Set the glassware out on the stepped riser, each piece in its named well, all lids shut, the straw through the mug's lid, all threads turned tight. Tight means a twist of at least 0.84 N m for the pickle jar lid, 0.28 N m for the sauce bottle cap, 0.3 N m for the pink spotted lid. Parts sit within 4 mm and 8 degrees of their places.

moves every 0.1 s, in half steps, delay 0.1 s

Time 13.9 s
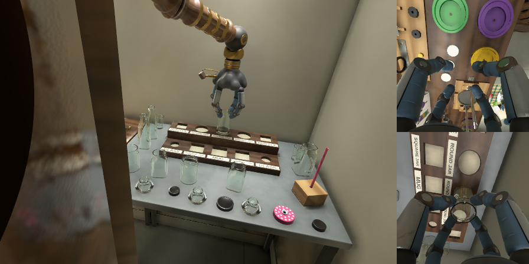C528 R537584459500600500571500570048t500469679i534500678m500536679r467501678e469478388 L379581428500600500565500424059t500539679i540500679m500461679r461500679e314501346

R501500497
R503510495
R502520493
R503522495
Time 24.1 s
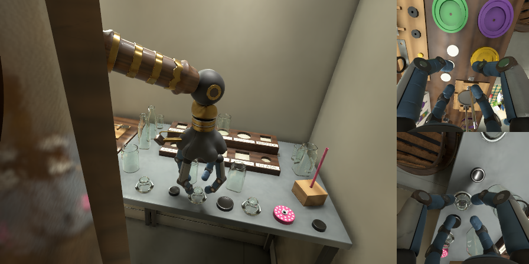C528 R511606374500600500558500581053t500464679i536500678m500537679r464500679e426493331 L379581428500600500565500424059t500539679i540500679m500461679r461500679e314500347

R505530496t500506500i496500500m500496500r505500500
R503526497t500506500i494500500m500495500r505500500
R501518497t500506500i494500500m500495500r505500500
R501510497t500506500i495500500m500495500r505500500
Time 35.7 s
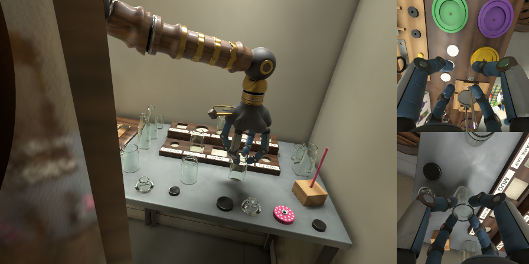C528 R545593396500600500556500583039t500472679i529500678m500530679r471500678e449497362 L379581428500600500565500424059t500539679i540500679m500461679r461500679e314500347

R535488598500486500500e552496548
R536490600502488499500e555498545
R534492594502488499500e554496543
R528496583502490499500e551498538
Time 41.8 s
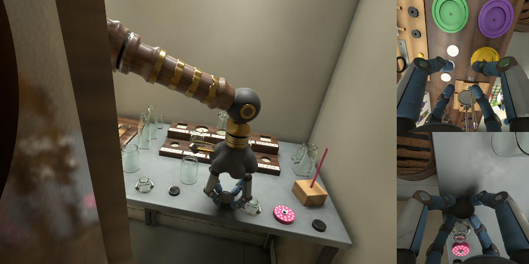C528 R533612372500600501582499558046t500467678i533500679m500532678r468500679e441497353 L379581428500600500566500424059t500539679i540500679m500461679r461500679e314501347

R538446588508488497500e522486539
R543450595510488499500
R541450598510488499500
R541450596509488497500
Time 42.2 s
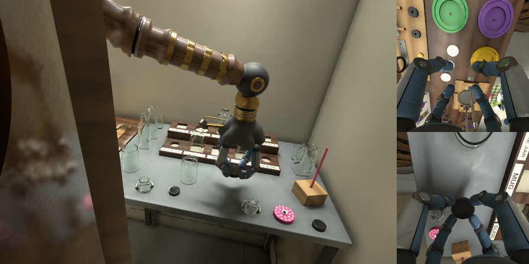C528 R540600390501600506576495564046t500467678i533500679m500532679r468500679e446494361 L379581428500600500565500424059t500539679i540500679m500461679r461500679e314501347

R540450594511488496500e532488538
R540452594511488496500e534488539
R539458592509488497500e538492538
R536476581509488497500e535498530
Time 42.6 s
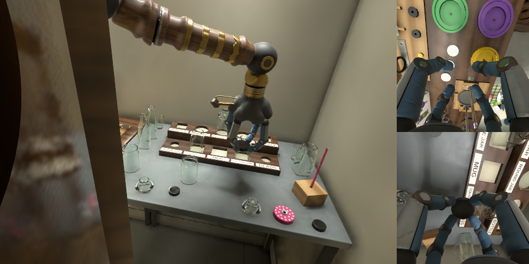C528 R549590412502599513570489571046t500467678i533500679m500532679r468500679e453492369 L379581428500600500565500424059t500539679i540500679m500461679r461500679e314500347

R528494564508490497500e531502523
R518516540506494498500
R511528520
R506520504504500499500
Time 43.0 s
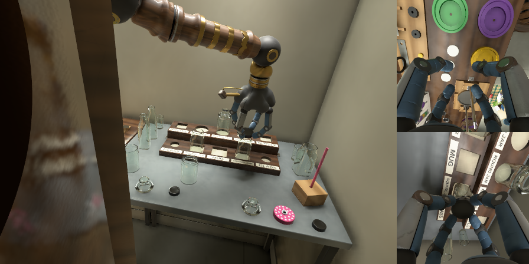C528 R555588427503598517565485575046t500467678i533500679m500532679r468500679e460493375 L379581428500600500565500424059t500539679i540500679m500461679r461500679e314501347

hold
hold
hold
R501506497
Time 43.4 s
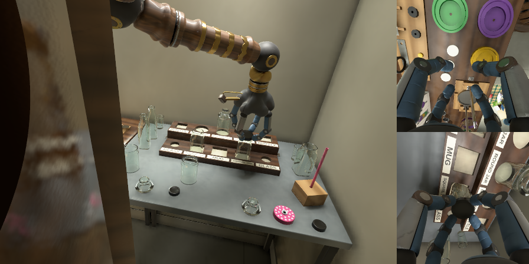C528 R555591428503598519564484575046t500467678i533500679m500532679r468500679e461494374 L379581428500600500565500424059t500539679i540500679m500461679r461500679e314500346

R502512499
R502510499
R503504501
R503500503
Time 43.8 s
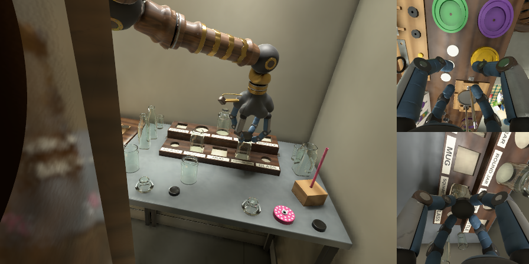C528 R555592428503598519564484575046t500467678i533500679m500532679r468500679e461495374 L379581428500600500565500424059t500539679i540500679m500461679r461500679e314500347

R503500503498500501500
R503502503490500501500
R502502506480500504500
R502504506477500506500
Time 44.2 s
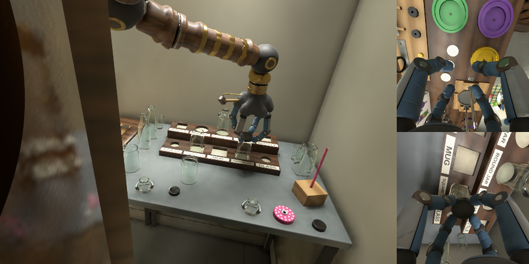C528 R555593429503599516565486575046t500467678i533500679m500532679r468500679e463495375 L379581428500600500565500424059t500539679i540500679m500461679r461500679e314500347

R504504505476500504500
R503502501486500503500
R501502496
R501504496
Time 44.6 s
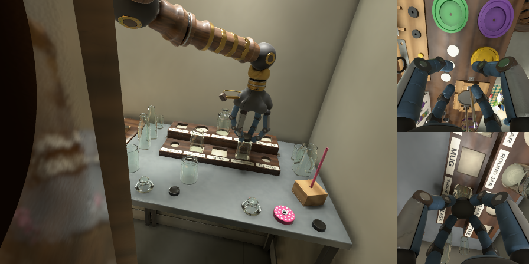C528 R555594430500600500565500576046t500467678i533500679m500532679r468500679e469494380 L379581428500600500565500424059t500539679i540500679m500461679r461500679e314500347

R501506497e506498504
hold
hold
hold
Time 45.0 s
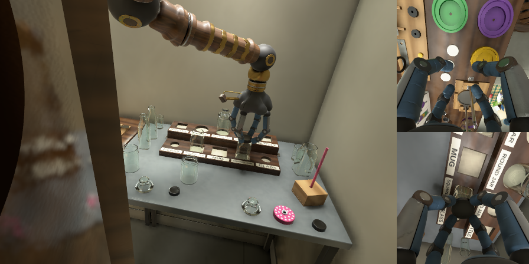C528 R555595430500600500565500576046t500467678i533500679m500532679r468500679e469493380 L379581428500600500566500424059t500539679i540500679m500461679r461500679e314500346

hold
R501504497i492501497m500493497r508501497
R501506497t500503499i494501498m500494498r507501498
R501508497t500502499i495500498m500495498r505501498
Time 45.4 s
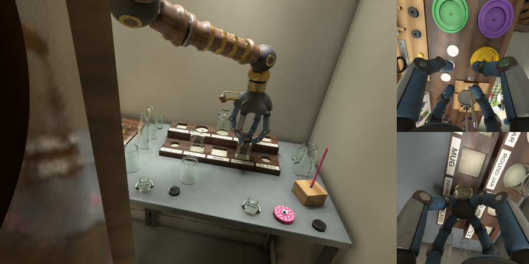C528 R555595430500600500565500576046t500467678i533500679m500532679r468500679e469493380 L379581428500600500565500424059t500539679i540500679m500461679r461500679e314500347

R501510497m500496499
R501510497t500501500i496500499m500497499r504500499
Ri497500499
hold
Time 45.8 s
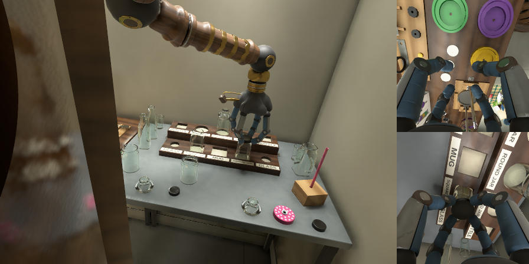C528 R555596430500600501565500576047t500466678i533500678m500533679r468500679e469494380 L379581428500600500565500424059t500539679i540500679m500461679r461500679e314500347

Rm500498500r504501499
R501506497500506500500t500503499i495501499m500496499r506501498
R501506497500534500500t500510496i485501494m500486494r516501493
R501506497498566501500t500518492i474501488m500475488r526500487
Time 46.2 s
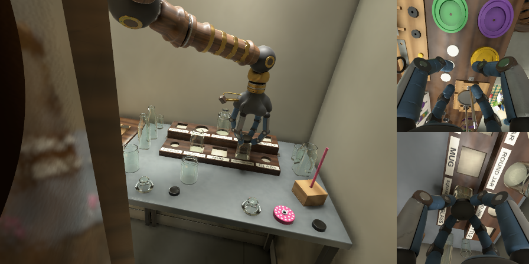C528 R556596430500600500569500573047t500466678i533500679m501532679r468500679e470494380 L379581428500600500565500424059t500539679i540500679m500461679r461500679e314501347

R501506497498588501500t500521489i469500483m499469483r532500482e508464525
R501506497500598500500i469500483
R501506497500602500500e511460526
R501504497500602500500r531500483
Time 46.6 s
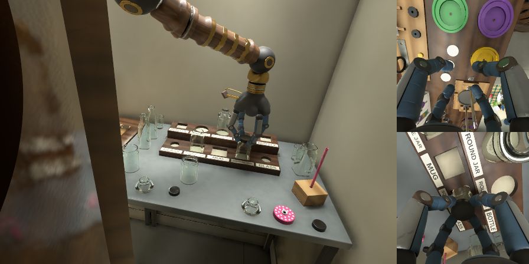C528 R555597430500600500599500515044t500468678i532500678m501531678r469500678e470487384 L379581428500600500565500424059t500539679i540500679m500461679r461500679e314500347

R501504497500602500500
R501504497500602500500e513466521
R501504497500602500500
R502506499500600500500m497470484
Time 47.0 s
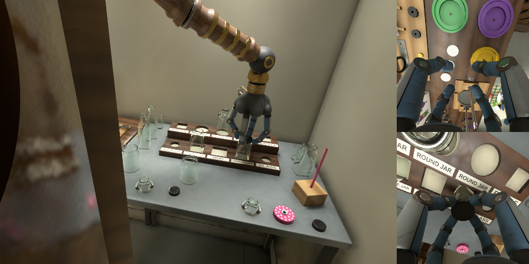C528 R555597429500600500582500443044t500468678i532499678m503531678r470502678e472479389 L379581428500600500565500424059t500539679i540500679m500461679r461500679e314500347

R502504499500592500500i469503484m493470484r529496484e516474518
R502504499500582500500i470508484m489470484r529491484
R502504499500558500500i471514485m486471484r529485484
R501502497500528500500i473518485m485471484r529480484
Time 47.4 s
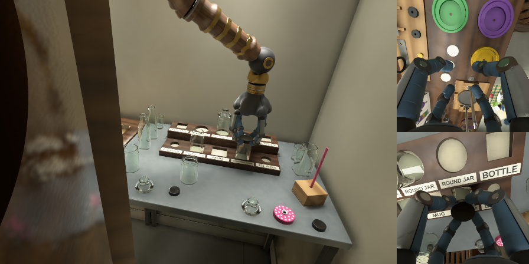C528 R556597429500600500534500406043t500468678i530490677m508531678r471511677e474473392 L379581428500600500565500424059t500539679i540500679m500461679r461500679e314501347

Ri473520485m484471484r529478484
Ri473522485m483471483r529476483
Ri473523485r529475483
R501502497501504502500t500511495i485512494m496484493r518492492
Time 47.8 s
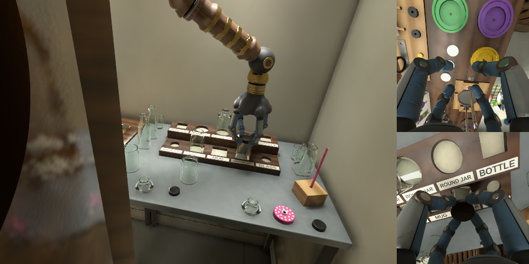C528 R556597429500600500529499404043t500468678i530492677m505531678r470509677e475472393 L379581428500600500565500424059t500539679i540500679m500461679r461500679e314501346

R499500498501498502500t500501500i500498500m503500500r501502500
R499500498500496500500t500499500i500497500m503501500r500502500
Rt500498499i501498499r499501499
Rt500498499i501499499m501501499r499500499
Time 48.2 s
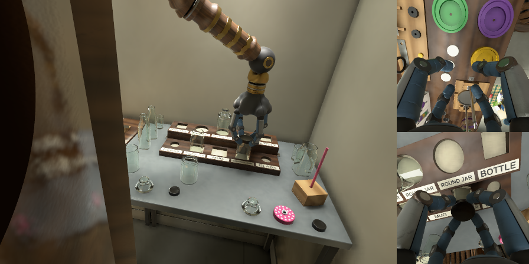C528 R555597429500600500532499405047t500466678i532491678m506533679r468511678e475472393 L379581428500600500565500424059t500539679i540500679m500461679r461500679e314501347

hold
hold
R501500497502504499500t500501502i502510502m493502501r502489502
R501500497502506499500
Rt500502501r498491501
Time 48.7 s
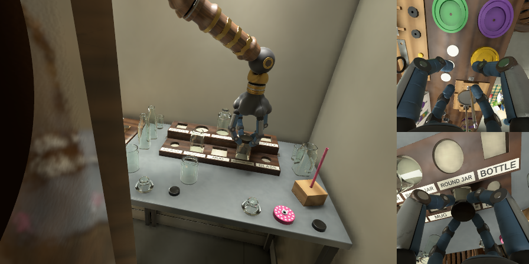C528 R555597429500600500530500405050t500465678i534492678m506534678r468509678e474472392 L379581428500600500565500424059t500539679i540500679m500461679r461500679e314501346

R504498499501500502500t500505500
R504498499501488502500
R503500497500478500500t500501499i497500499m500498499r504500499e502504499
R501500497500476500500t500503497i492500497m500493497r509500497
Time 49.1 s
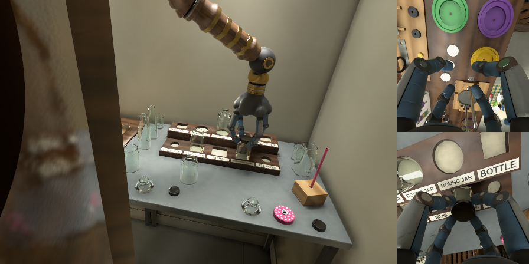C528 R555597430500600500532500405048t500468679i536500679m500536679r466500679e475472393 L379581428500600500566500424059t500539679i540500679m500461679r461500679e314501346

R501498497500478500500t500507496i488500495m500489496r513501495
R501498497500486500500
hold
Rr511500496
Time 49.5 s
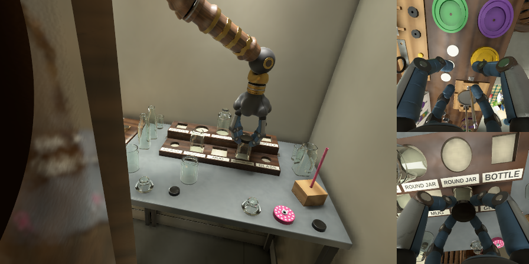C528 R555597429500600500546500411046t500469678i533500678m500534678r468500679e474473392 L379581428500600500565500424059t500539679i540500679m500461679r461500679e314501346

hold
Rt500504498i492500497m499493497r508500497
Rt500501500i497500499m500497499r503500499
R501496497t500499500i501500500m500501500r499500500
Rt500499500i501500500r499500500
Rt500498500i502500500m500502500r498500500
